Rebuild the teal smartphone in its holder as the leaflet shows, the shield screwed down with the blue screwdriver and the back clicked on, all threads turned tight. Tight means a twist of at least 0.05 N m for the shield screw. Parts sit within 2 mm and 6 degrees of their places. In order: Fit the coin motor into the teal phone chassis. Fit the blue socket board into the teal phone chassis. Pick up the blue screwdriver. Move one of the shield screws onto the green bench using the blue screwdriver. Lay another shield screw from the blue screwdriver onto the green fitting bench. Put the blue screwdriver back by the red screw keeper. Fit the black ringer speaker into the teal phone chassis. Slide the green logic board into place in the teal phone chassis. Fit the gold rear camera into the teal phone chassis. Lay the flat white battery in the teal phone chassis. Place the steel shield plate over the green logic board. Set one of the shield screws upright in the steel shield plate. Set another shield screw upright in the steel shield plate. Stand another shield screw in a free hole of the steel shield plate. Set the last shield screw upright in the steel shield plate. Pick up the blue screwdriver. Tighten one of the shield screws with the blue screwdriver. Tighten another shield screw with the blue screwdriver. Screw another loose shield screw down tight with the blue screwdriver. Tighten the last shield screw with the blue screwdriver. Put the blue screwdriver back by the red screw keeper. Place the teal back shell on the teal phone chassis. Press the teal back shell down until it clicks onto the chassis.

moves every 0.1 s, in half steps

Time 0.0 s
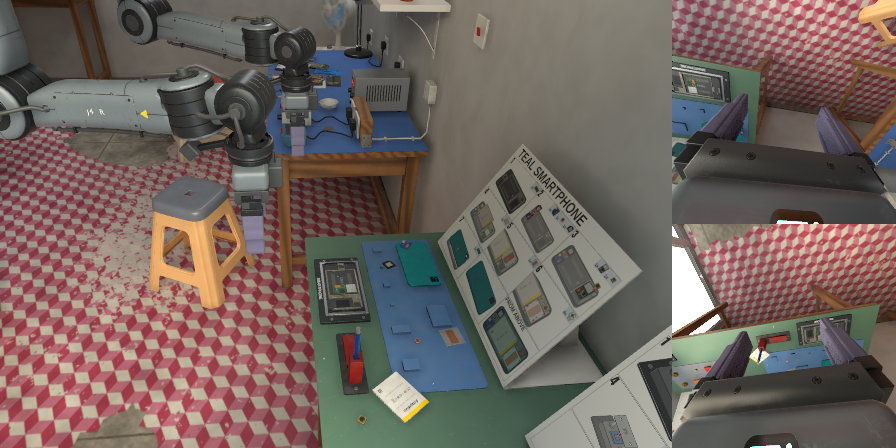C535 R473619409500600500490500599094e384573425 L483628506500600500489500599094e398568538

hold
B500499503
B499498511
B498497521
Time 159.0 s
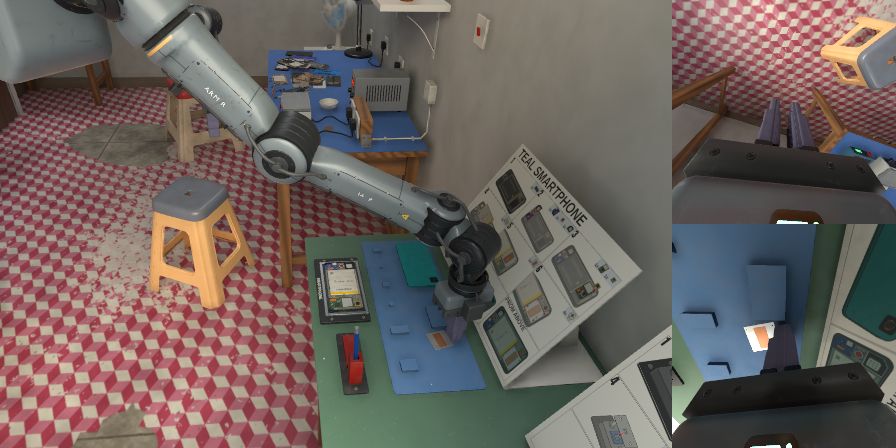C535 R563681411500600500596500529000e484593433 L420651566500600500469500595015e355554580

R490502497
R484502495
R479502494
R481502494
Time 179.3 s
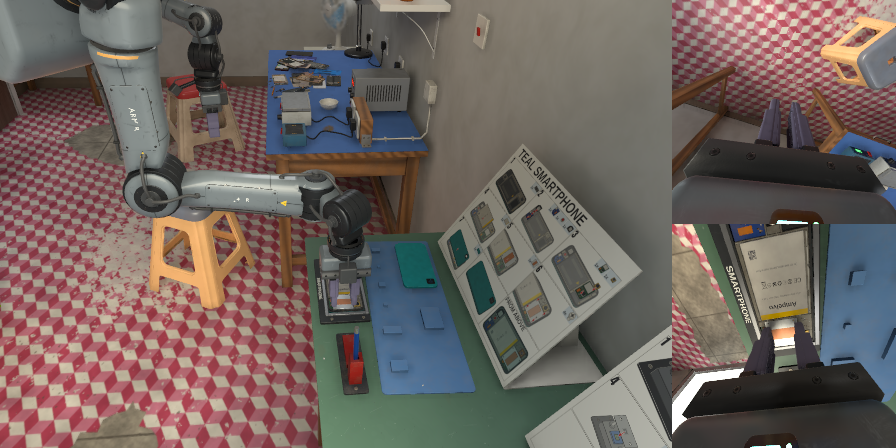C535 R510679431501600500599499513029e425615437 L420651566500600500469500595015e355554580

R496504501501498502497
R496504501501500502500
R496504499501500502497
hold
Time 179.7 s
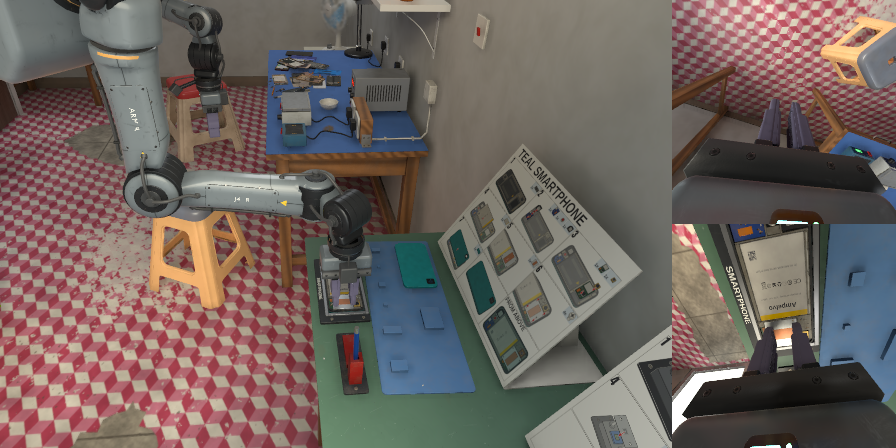C535 R510679431501600500599499513024e425615437 L420651566500600500469500595015e355554580

R498504501501496502497
R500504500499494503500
R502502499498494501497
hold
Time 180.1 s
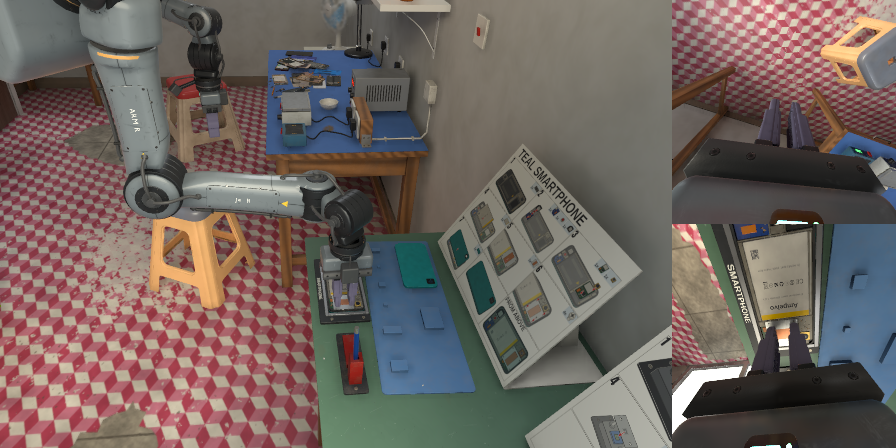C535 R510679431500600500599500517018e426615436 L420651566500600500469500595015e355554580

R500502500502500499497
hold
hold
R496502499498504501500
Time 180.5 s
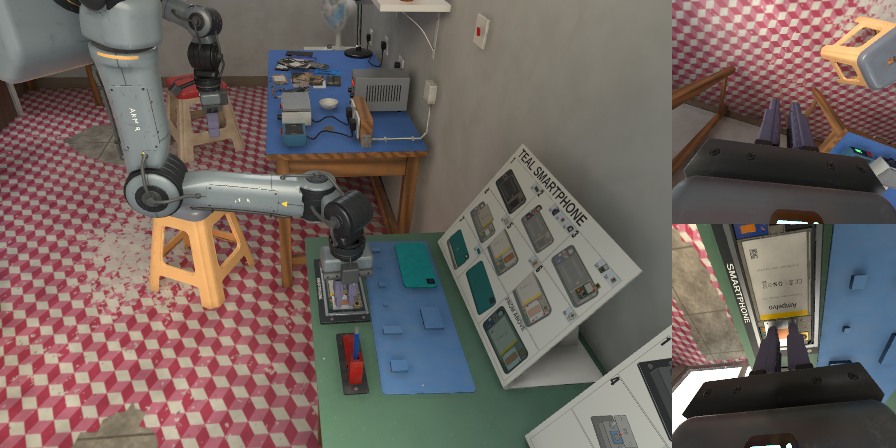C535 R511679431500600500599500517015e425615437 L420651566500600500469500595015e355554580

R494502500498508501500
hold
hold
hold
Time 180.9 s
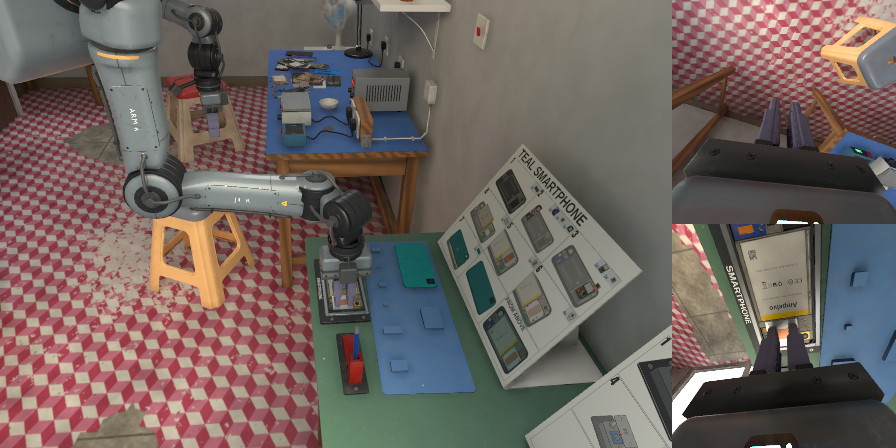C535 R510679431500600500599500513015e425615436 L420651566500600500469500595015e355554580

R503484497
R516470490499494498500
R546474474499472490500
R571488461497450484500
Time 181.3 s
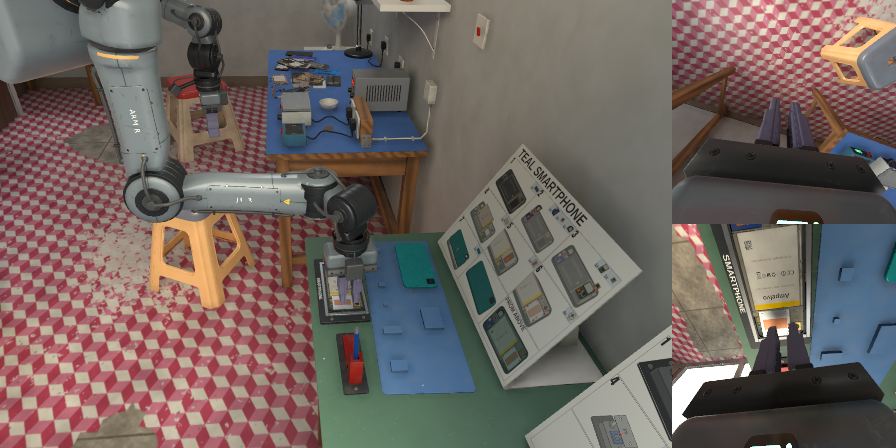C535 R515675428503600499597497523015e427615434 L420651565500600500469500595015e355554580

R584496456495442480500
R589498451493440479500
R591498450493440479500
R593498449495440479500
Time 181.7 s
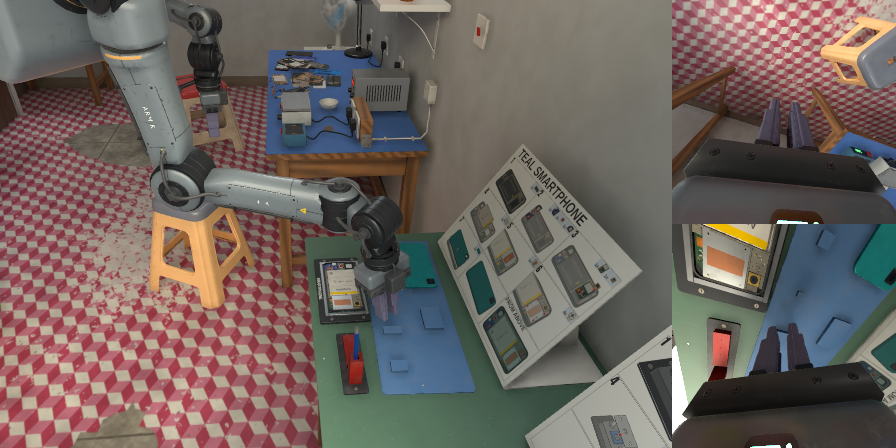C535 R534674417518598500576486563015e438614442 L420651566500600500469500595015e354554580

R591498450492440477500
R587498445488442477500
R569498430481442477500
R554498416479442475500
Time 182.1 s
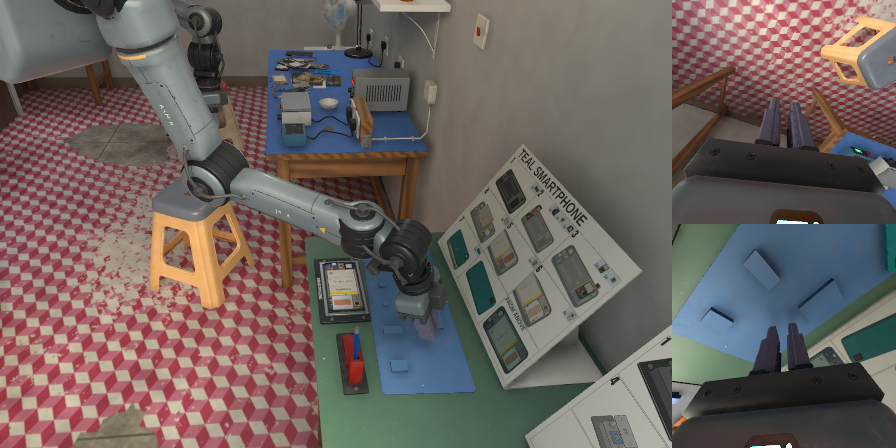C535 R552674404533594503538484591015e452611440 L420651566500600500469500595015e354554580

R543498409477444476500
R538498413478448478500
R530500426481456481500
R523506444487466486500
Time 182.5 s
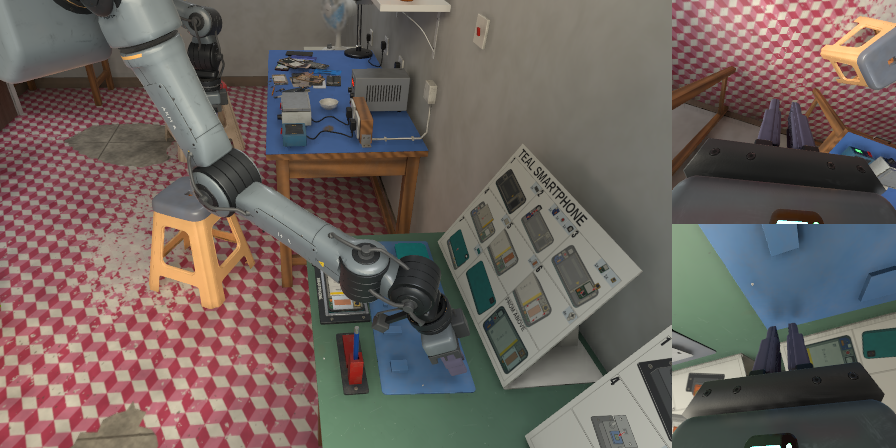C535 R560674386547588504498497600015e458609429 L420651566500600500469500595015e354554580

R512516468493480492500
R504522488
R499518498
hold
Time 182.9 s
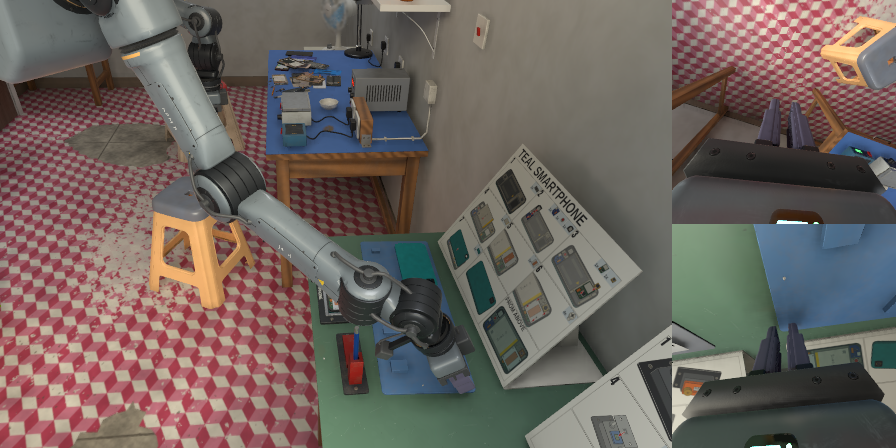C535 R562678382550587506489500599015e460607423 L420651566500600500469500595015e355554580

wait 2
R500500500
hold
R497500499499500503497
R484502501497500516497
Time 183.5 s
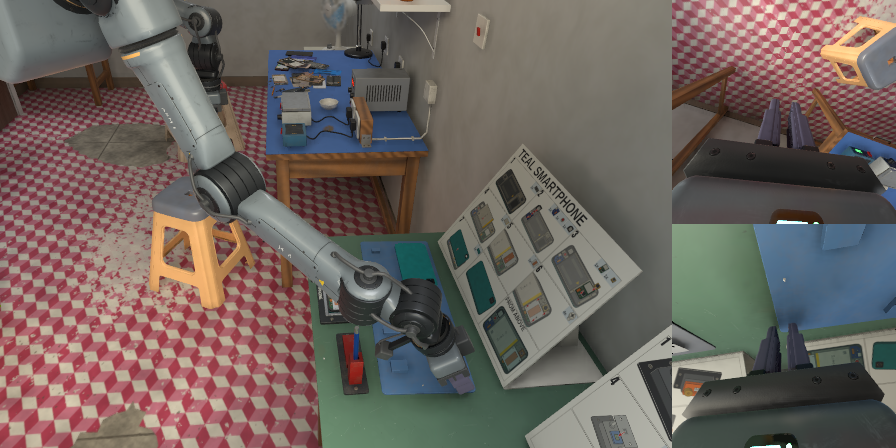C535 R562677382549587505489500599015e460607423 L420651566500600500469500595015e355554580

R468504505496500531500
R455506505495500546500
R449504505495500554500
R456502502495500546500
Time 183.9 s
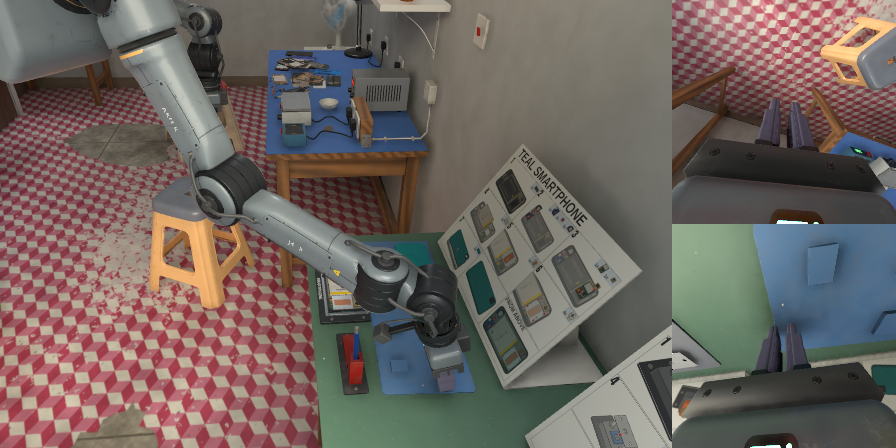C535 R552679383519598502489500599012e462606419 L420651566500600500469500595015e355554580

R467502503496500533500
R478510503498500520500
R490512501500500506503
R498508501
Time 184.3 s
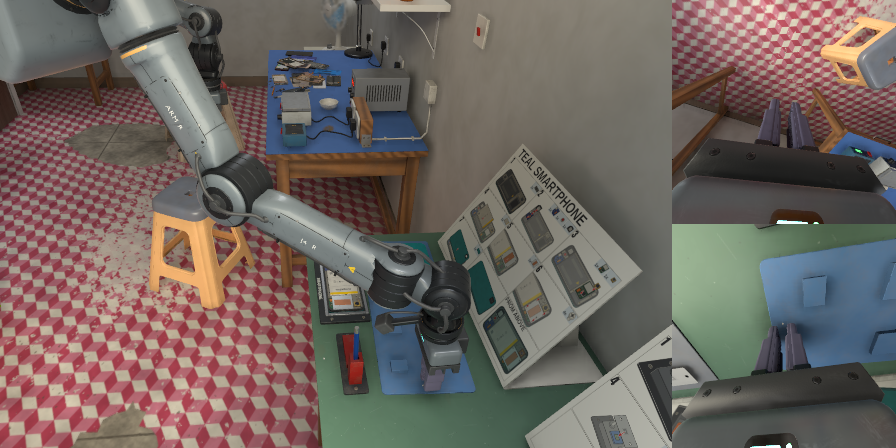C535 R547680383503600500490500599012e464604416 L420651566500600500469500595015e355554580

hold
hold
R500500500500500500503
R500500500500500500497
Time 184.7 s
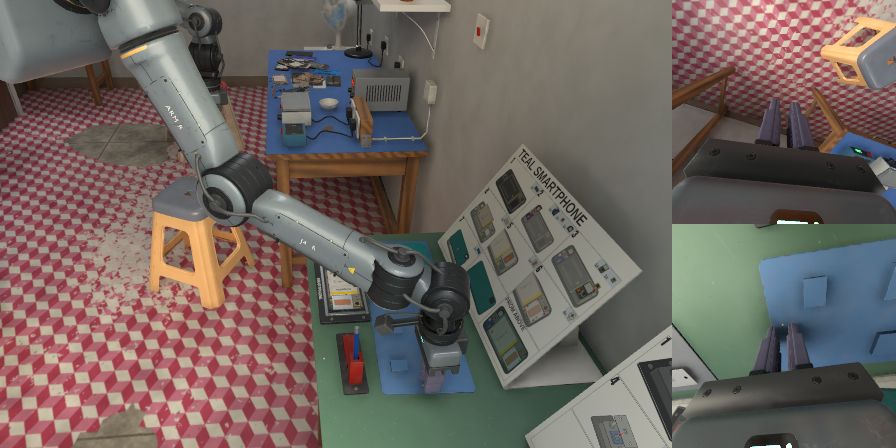C535 R548680383504600500489500599015e464604416 L420651566500600500469500595015e355554580

hold
R500500500500500500497
hold
hold
R498502501
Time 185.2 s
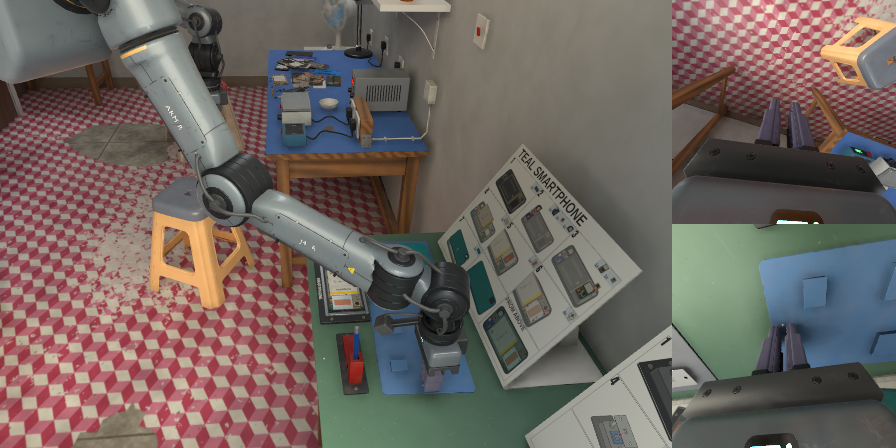C535 R547681383504600500490500599011e464604416 L420651566500600500469500595015e355554580

R498504501
R500504500
R500502500500500500503
hold
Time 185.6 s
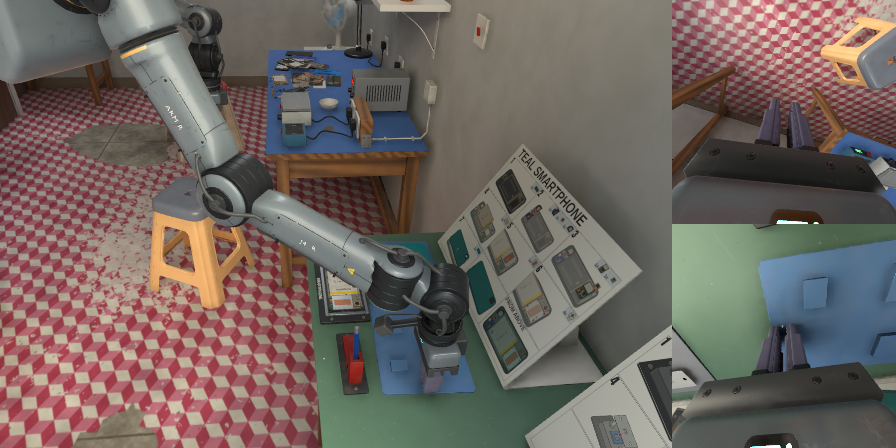C535 R547681383504600500490500599011e464604416 L420651566500600500469500595015e355554580

R500500500
hold
R500500500500500500497
hold
R500500500500500500497
R500500500500500500497
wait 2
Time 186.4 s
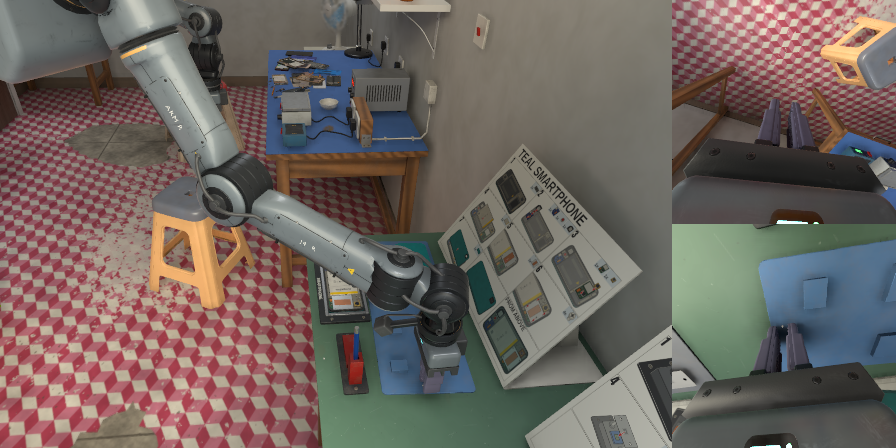C535 R547681383504600500490500599011e464604416 L420651566500600500469500595015e355554580

R500498500500500500497
hold
hold
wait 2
R500500500500500500497
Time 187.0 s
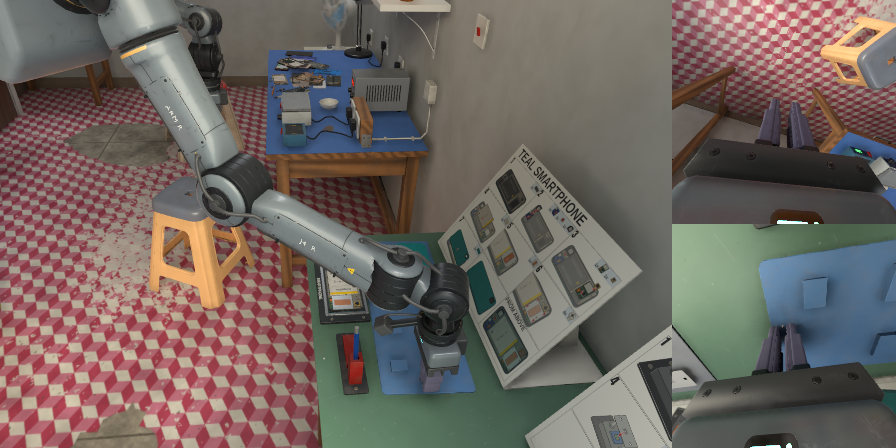C535 R547681383504600500490500599011e464604416 L420651566500600500469500595015e355554580

hold
R500500500500500500497
hold
hold
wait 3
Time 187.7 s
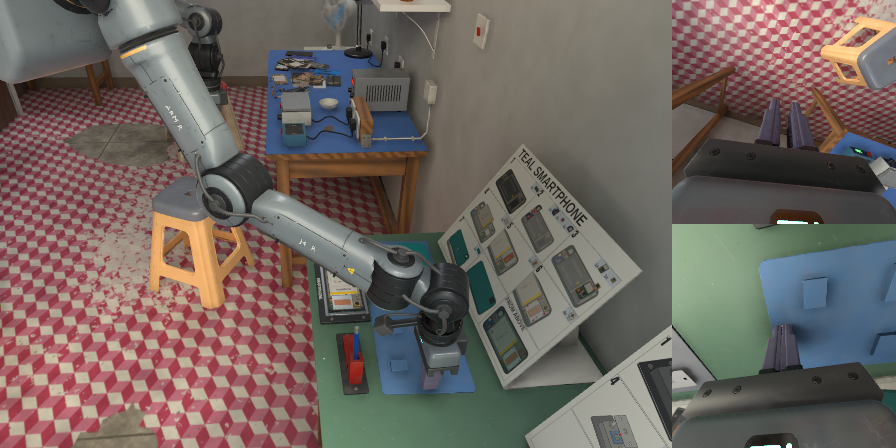C535 R547681383504600500490500599000e464604416 L420651566500600500469500595015e355554580

R503490501
R504482501
R511482501
R515488501
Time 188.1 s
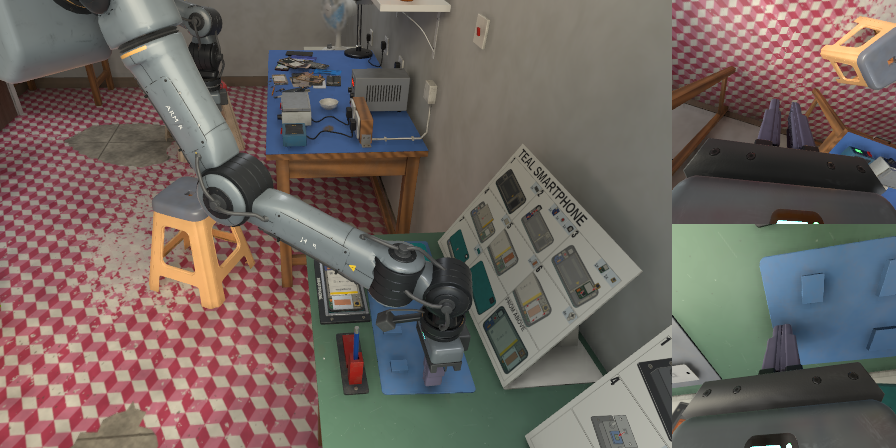C535 R548678383504600500490500599000e465604416 L420651566500600500469500595015e355554580

R511492501
hold
hold
R500502500
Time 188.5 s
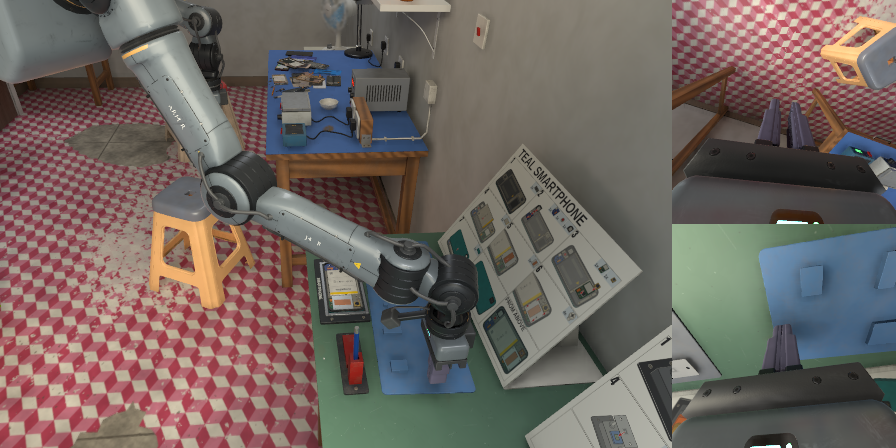C535 R550677384503600500490500599000e466603416 L420651566500600500469500595015e355554580

hold
hold
R493486492
R484476478
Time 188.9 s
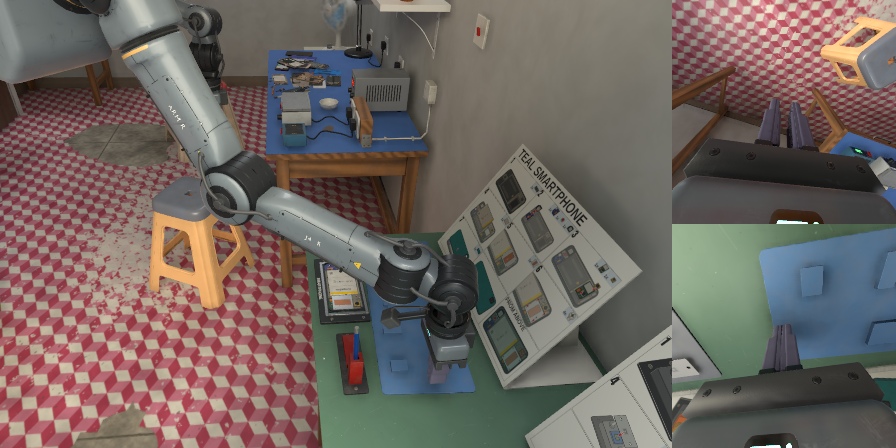C535 R549676383504600500490500599000e465603416 L420651566500600500469500595015e355554580

R469484453
R455494435
R446498430501500491500
R447500438504500480500
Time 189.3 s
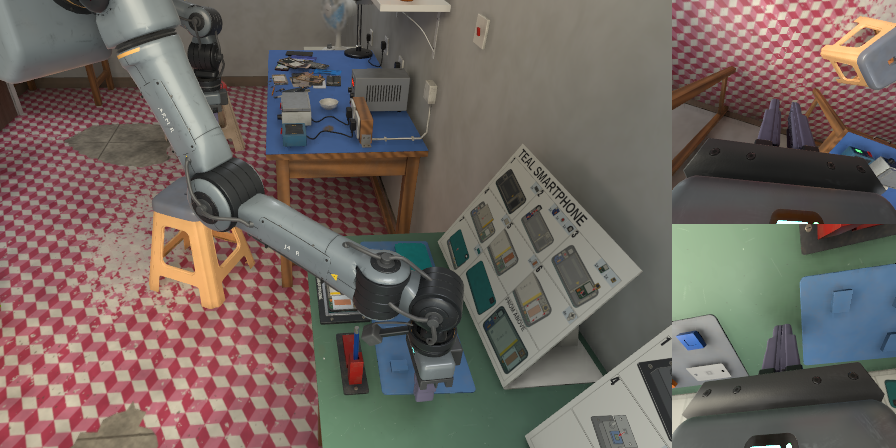C535 R540673370507600501489500599000e460606414 L420651565500600500469500595015e355554580

R459500466505500454500
R469496489506500426500e454532594
R463496502508502417500e463522576
R459492503508502417500e455516528
